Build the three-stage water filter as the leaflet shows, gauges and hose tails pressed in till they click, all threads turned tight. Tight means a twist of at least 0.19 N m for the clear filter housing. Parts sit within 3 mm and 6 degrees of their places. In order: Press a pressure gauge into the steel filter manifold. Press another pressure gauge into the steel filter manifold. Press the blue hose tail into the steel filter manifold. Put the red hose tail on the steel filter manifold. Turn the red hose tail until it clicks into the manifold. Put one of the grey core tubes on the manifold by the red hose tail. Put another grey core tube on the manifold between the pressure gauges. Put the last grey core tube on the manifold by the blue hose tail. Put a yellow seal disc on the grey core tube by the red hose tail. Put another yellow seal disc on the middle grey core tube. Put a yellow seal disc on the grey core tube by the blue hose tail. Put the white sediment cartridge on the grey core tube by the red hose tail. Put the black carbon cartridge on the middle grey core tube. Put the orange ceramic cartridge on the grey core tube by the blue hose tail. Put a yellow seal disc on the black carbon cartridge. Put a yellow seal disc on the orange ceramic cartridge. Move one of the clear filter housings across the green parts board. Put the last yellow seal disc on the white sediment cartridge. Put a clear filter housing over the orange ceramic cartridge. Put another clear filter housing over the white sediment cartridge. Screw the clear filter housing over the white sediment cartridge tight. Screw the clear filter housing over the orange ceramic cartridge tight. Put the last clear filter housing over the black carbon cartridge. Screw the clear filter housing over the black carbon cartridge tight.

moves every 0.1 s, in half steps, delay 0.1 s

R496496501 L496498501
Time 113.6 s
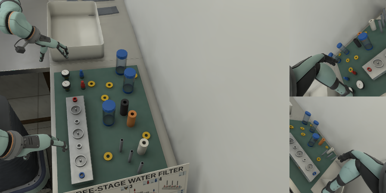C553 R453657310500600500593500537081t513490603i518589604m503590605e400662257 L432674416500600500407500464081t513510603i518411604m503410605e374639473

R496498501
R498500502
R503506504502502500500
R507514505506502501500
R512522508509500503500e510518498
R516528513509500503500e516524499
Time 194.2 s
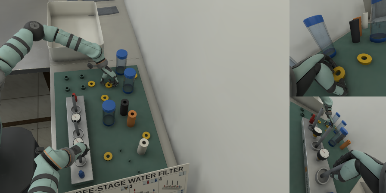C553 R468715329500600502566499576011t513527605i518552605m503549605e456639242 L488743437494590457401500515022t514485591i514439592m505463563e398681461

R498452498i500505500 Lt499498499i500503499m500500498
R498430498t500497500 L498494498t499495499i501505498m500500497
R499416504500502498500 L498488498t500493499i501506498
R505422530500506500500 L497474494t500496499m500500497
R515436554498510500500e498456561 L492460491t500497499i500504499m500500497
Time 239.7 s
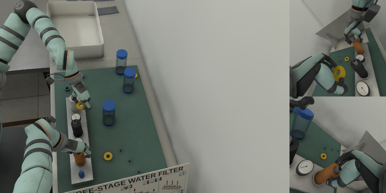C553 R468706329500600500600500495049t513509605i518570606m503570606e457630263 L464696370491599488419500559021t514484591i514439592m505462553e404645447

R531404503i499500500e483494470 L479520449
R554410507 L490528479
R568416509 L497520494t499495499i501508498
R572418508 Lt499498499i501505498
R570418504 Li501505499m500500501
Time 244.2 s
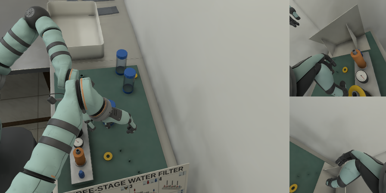C553 R504654331500600500600500495050t513508605i517571606m504570606e454627263 L473699351490599488420499560032t513491591i513430592m505463562e421642432

L560566461
L553572467
L546580470e549550457
L540584473
L529582481
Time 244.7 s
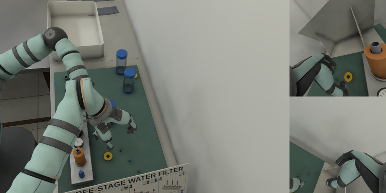C553 R504654331500600500600500495050t513508605i517571606m504570606e454627263 L490718341490599488420499560032t513491591i513430592m505463562e437654419

R498498500 L518578489
L507562495
L500544498
L496522501
hold
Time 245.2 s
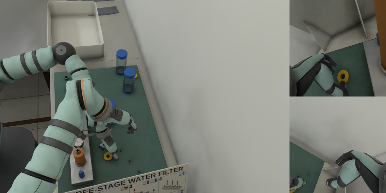C553 R504655331500600500600500495050t513508605i517571606m504570606e454627263 L495737338491599488420500560032t513491591i513430592m505463562e443665414

hold
hold
hold
hold
hold
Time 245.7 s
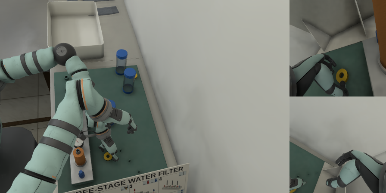C553 R504655331500600500600500495050t513508605i517571606m504570606e454627263 L495738338491599488420500560032t513491591i513430592m505463562e443666414

hold
L496508501
L494522501t500498500i500503500
L496524501t501495500i501505500
L498520500
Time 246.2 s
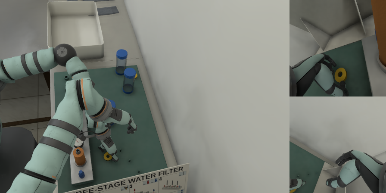C553 R504655331500600500600500495050t513508605i517571606m504570606e454627263 L495741338491599488420500560031t512490591i513431592m505463562e444668414

L496510501i501505500e503506495
L496502501t500496500i500505500
Li500505500
Li500505500
Lt501497500i501505500
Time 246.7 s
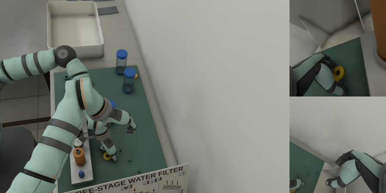C553 R504654331500600500600500495050t513508605i517571606m504570606e454627263 L495743338491599488420500560023t513486591i514437592m505463562e444668413

Lt500500499i500501500
L498498500t500497499i500503498m500500499
L498492500t500494499i501505498m500500497
L496474499i501506498
L494454499500498498500m500500497
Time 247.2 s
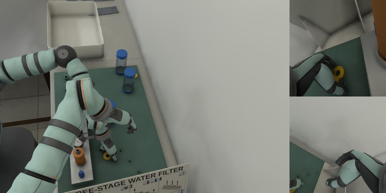C553 R504655331500600500600500495050t513508605i517571606m504570606e454627263 L495743338491599488420500560021t513485590i514439591m505463561e444668414

L490428500500492500500t500497499i500504499m500500497
L486408500500484500500t500498500
L478400500500476500500m500500497e471420495
L469398499500472500500e464412490
L461400497500472500500t500497499i501505499
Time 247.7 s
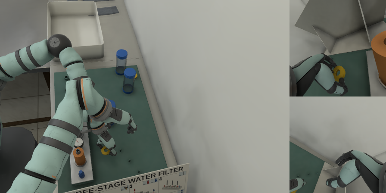C553 R504655331500600500600500495050t513508605i517571606m504570606e454627263 L492720338493599487412501548021t514484591i514439591m505463556e437647414

L452404492500470500500i501506499m500499498
L438416484500470500500t500496498i501506498
L427430476500472502500t500495498i501507498m500499498
L426458468502476502500t500494498i501508497
L431486463502480500500
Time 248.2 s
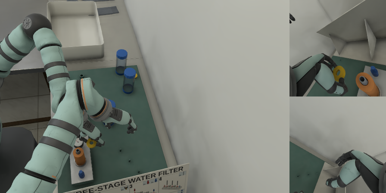C553 R504655331500600500600500495050t513508605i517571606m504570606e454627263 L476698333497599485403501522021t514484591i514439592m505462554e423627407

L453510472500488500500
L477522486500494502500
L491516497t499496499i501507498
Lt500498499i501504499
Lt499499499
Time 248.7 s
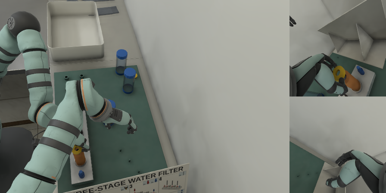C553 R504655331500600500600500495050t513508605i517571606m504570606e454627263 L468701328498599485401500514021t514484591i514439592m505462553e422624400

Lm500501501
L498498498m500501502
hold
hold
hold
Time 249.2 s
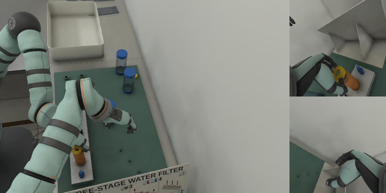C553 R504654331500600500600500495050t513508605i517571606m504570606e454627263 L468701328498599485401500514021t513484590i514439592m505463555e422624400

hold
hold
hold
hold
hold
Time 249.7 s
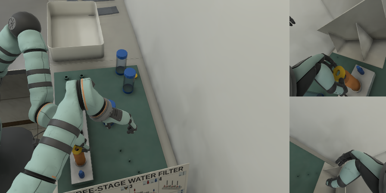C553 R504655331500600500600500495050t513508605i517571606m504570606e454627263 L468701328498599485401500514021t513484590i514439592m505463555e422624400

L496504501
L494510501e501502496
L496512501
L498512500
hold
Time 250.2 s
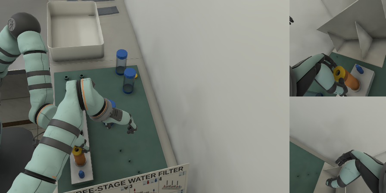C553 R504655331500600500600500495050t513508605i517571606m504570606e454627263 L467703328498599485401500514021t513484590i514439592m505463555e422624399

hold
hold
L496508501
L496516501t500499500i500503499
L498514500i500501500
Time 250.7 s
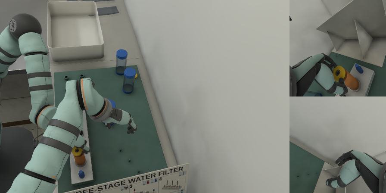C553 R504655331500600500600500495050t513508605i517571606m504570606e454627263 L467705328498599485401500514021t513484590i514439592m505463555e423625399

L498506502t500501500i500499500
L498500502t500502500i500499500
Lt500503500i500498500
Lt499503500i500497500
Lt498505500i499493500m500500501
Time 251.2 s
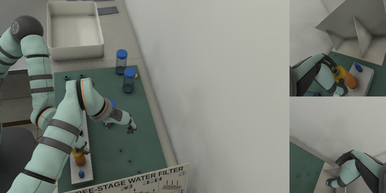C553 R504655331500600500600500495050t513508605i517571606m504570606e454627263 L468708328498599485401500514024t513486591i514437592m505463555e424625398

L498488500t499504500i499493500m500500504
L496476501t500503500m500500505
L496470501i499498500m500500505
L498470500m500500504
L498480500
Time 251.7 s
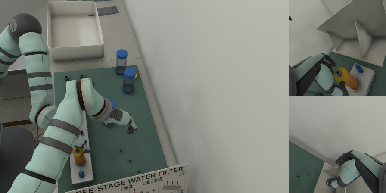C553 R504655331500600500600500495050t513508605i517571606m504570606e454627263 L467704328498599485401500514032t512491591i513430592m505463560e422624399

hold
hold
hold
hold
Le522524521
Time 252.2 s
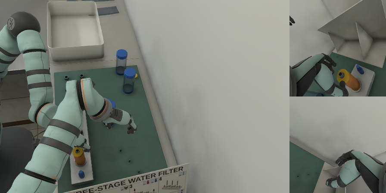C553 R504655331500600500600500495050t513508605i517571606m504570606e454627263 L468702328498599485401500514032t512491591i513430592m505463562e421623400

Le543550537
L498498500e547560541
Le547568539
Le544570533
Le535560525
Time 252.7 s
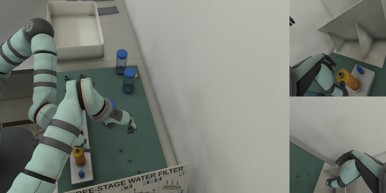C553 R504655331500600500600500495050t513508605i517571606m504570606e454627263 L468702328498599485401500514032t512491591i513430592m505463562e433639409

hold
hold
hold
hold
hold
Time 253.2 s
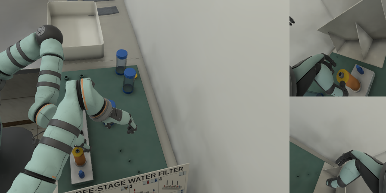C553 R504654331500600500600500495050t513508605i517571606m504570606e454627263 L467702328498599485401500514032t512491591i513430592m505463562e435642410

Lt501501502i500499502m500500502
Lt502504507i501494508m499499513
Lt501511512i503487512m498487531
Lt501516511i503486511m498460540
Lt501515506i505490505m499450530
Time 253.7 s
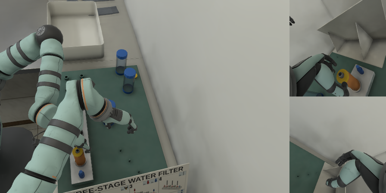C553 R504655331500600500600500495050t513508605i517571606m504570606e454627263 L468702328498599485401500514039t514495597i513423599m505463575e435642410

Lt500510501m500462513
Lt499504499i502498499m500477501
Lm500491500
Lt499501500
hold
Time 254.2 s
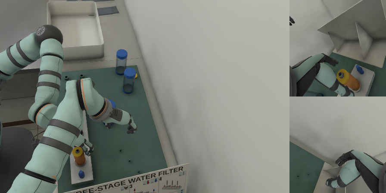C553 R504655331500600500600500495050t513508605i517571606m504570606e454627263 L468702328498599485401500514081t513510603i518415606m503412605e435642410

hold
hold
L502484514t500492501i500502500m500504500
L509470531t500489501i500503500m500509500
L518466556500502500500t500492501i500502500m500510500
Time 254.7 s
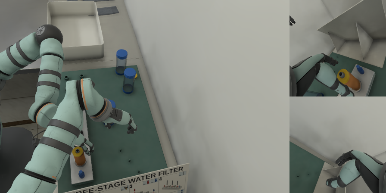C553 R504655331500600500600500495050t513508605i517571606m504570606e454627263 L468701329498599485401500514081t513509604i517415606m503411605e434642412

L527468577502504500500t500495500i500499499m500505500
L532470590i501497498m500503500
L533472596502504500500i501497498m500502500
L531476596504504499500t500497501i500494499m500501500
L531478596504504497500t500493501i500497500m500503500
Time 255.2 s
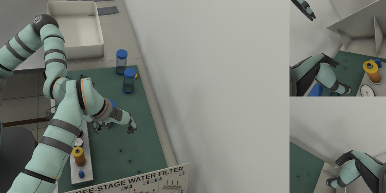C553 R504655331500600500600500495050t513508605i517571606m504570606e454627263 L476693350498599486401500517067t513500604i518421607m503420605e426645430

L531480596504504497500t500501500i500497498m500501500
L529482599504504499500i500500499
L529486599506506499500i500499499m500499500
L527488599506506499500
L525490599504504499500i500497498
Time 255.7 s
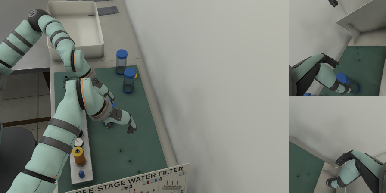C553 R504655331500600500600500495050t513508605i517571606m504570606e454627263 L485688378499599490402501522066t513499605i517421607m503422605e415652444

L525492599504504499500i500497498
L523494600506506499500t500496501i500495499m500501500
L521496598506506499500t500491501i500498500m500503500
L521498598504506499500t500486500i500501500m500505499
L519500600504504497500t500489500m500504500
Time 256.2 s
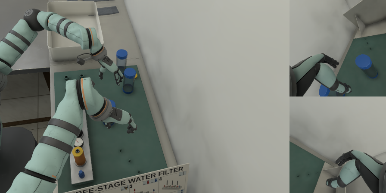C553 R504655331500600500600500495050t513508605i517571606m504570606e454627263 L492687406499600493404500526065t513497605i517418607m503422605e407658452

L517502601506504497500i500504501
L517506601506504499500t500511499i500500498m500496500
L517508599504504499500
L515512599504504499500m500496500e512514498
L513514599504504497500e518510497
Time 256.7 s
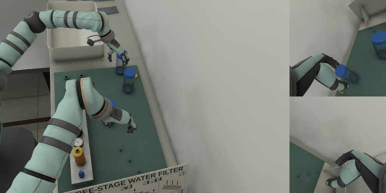C553 R504655331500600500600500495050t513508605i517571606m504570606e454627263 L497689435499600496405500531059t513494605i517423606m503423605e406664455

L513516597506504497500e523516492
L511522587506504499500
L509528576
L506530550
L504528524
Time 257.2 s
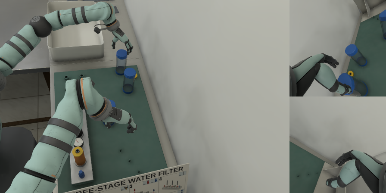C553 R504655331500600500600500495050t513508605i517571606m504570606e454627263 L501696463500600499406500534066t513499604i517421605m503421605e412669453

L499516506
hold
L497496494
hold
hold
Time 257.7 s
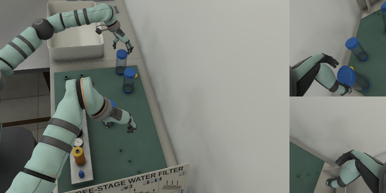C553 R504654331500600500600500495050t513508605i517571606m504570606e454626263 L501700465500600500406500534066t513499604i517421605m503421605e412670453

hold
L499496494
hold
L497494494
hold
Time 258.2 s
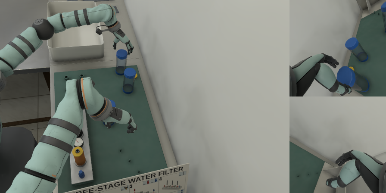C553 R504655332500600500600500495050t513508605i517571606m504570606e454627263 L501700464500600500406500534066t513499604i517421605m503421605e412670453

hold
hold
L499514496
L499528496t500495500i500504500m500503500
L498530498t500493500i500506500m500505500
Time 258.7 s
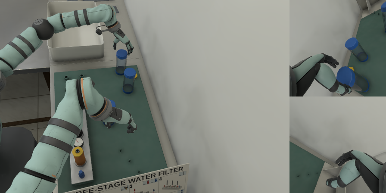C553 R504654331500600500600500495050t513508605i517571606m504570606e454626263 L501701464500600500406500534066t513499604i517421605m503421605e412671453

L498526498i500506500m500505500
L497514496t500494500i500506500m500505500
Lt500499500i500506500m500505500
Li500501500m500505500
Lt500494500i500504500m500501500
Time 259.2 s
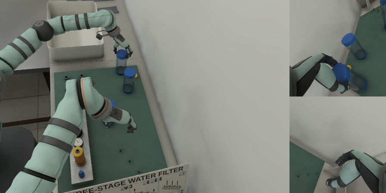C553 R504655332500600500600500495050t513508605i517571606m504570606e454626263 L502707464500600500406500534054t513494604i517428605m503427605e411673454

Lt501484499i500508500m500502499
Lt501475497i500513499m500505499
L495494497t501476497i500514499m500507499
L492484491t501476496i500516498m500508499
L485472484m500509499
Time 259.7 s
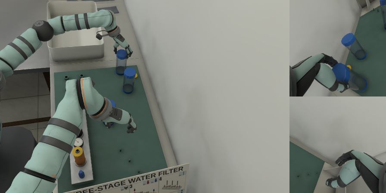C553 R504655331500600500600500495050t513508605i517571606m504570606e454627263 L501707464500600500406500534051t513491604i518428605m503428605e411673454

L468468465
L450472444
L441476429
L442480421
L447486418
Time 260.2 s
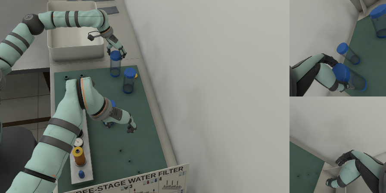C553 R504654331500600500600500495050t513508605i517571606m504570606e454626263 L492701453500600500406500534051t513491604i518429605m503428605e399669459

L453492417
L458498422
L467504435e484490501
L480512457e496494499
L490518477
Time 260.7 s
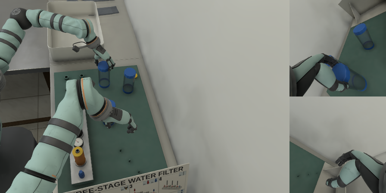C553 R504655331500600500600500495050t513508605i517571606m504570606e454627263 L480701433500600500406500534050t513491604i518429605m503428605e388665461

L496512490
hold
hold
hold
Lt503477496
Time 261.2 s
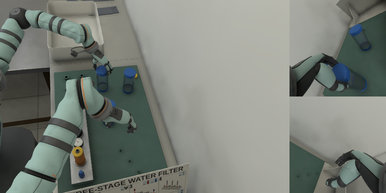C553 R504655332500600500600500495050t513508605i517571606m504570606e454627263 L479704430500600500406500534050t513491604i518429605m503428605e388665461

L500498498
L500504498
L498508498
L498508498
L498508498t501482498i499512499m501506499
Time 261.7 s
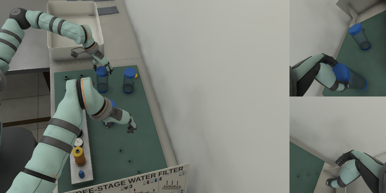C553 R504655331500600500600500495050t513508605i517571606m504570606e454627263 L479706430500600499406500534050t514491604i518429605m503428605e388666461

L497504496t500494500i500504500m500502500
Lt500501500i500499500m500499500
Lt500501500i500499500m500499500
Lt500501500i500498500m500498500
Lt500502500i500498500m500498500
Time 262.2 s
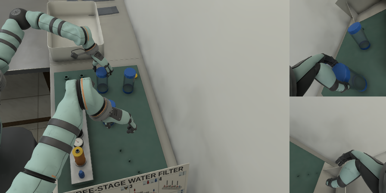C553 R504655331500600500600500495050t513508605i517571606m504570606e454627263 L479707430500600500406500534054t514493605i518427605m503427605e388666461

Lt500507500i500494500m500494500
Lt499508500i500494500m500493500
Lt499505500i500496500m500496500
Li500499500m500499500
Lm500501500
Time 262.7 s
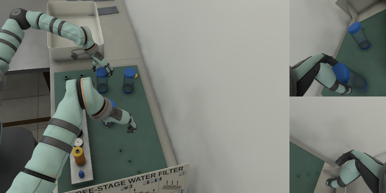C553 R504655331500600500600500495050t513508605i517571606m504570606e454627263 L479707430500600500406500534068t513501605i518421605m503420605e388666461

hold
hold
hold
hold
hold
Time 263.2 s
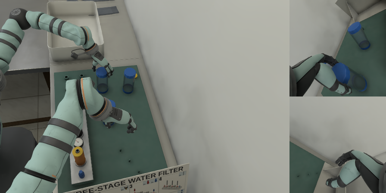C553 R504655331500600500600500495050t513508605i517571606m504570606e454627263 L479707430500600500406500534067t513501605i518421605m503421605e388666461

L500494498
L500482498
L497470496
L497464496
L498464498
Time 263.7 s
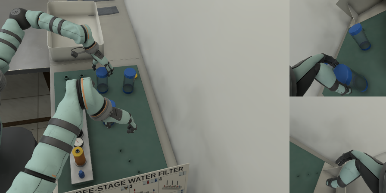C553 R504655331500600500600500495050t513508605i517571606m504570606e454627263 L479704430500600499406500534067t513501605i518421605m503421605e388665461

L498476498
hold
hold
hold
B500504500
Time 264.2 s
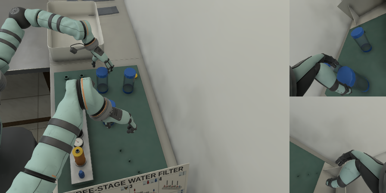C553 R504655331500600500600500495050t513508605i517571606m504570606e454627263 L479700430500600500406500534067t513501605i518421605m503421605e388664460

B500516499
B500532499
B500543499
B500548498
B500544498
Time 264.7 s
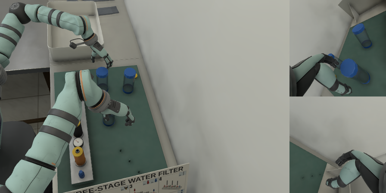C553 R500655345500600500600500495050t513508605i517571606m504570606e449627280 L476700444500600500406500534067t513501605i518421605m503421605e384664477

B500533499
B500517500
hold
hold
hold
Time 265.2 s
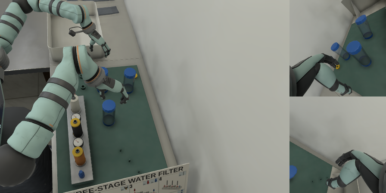C553 R497655357500600500600500495050t513508605i517571606m504570606e447627287 L473700456500600499406500535067t513501605i518421605m503421605e383664486

hold
hold
hold
hold
hold
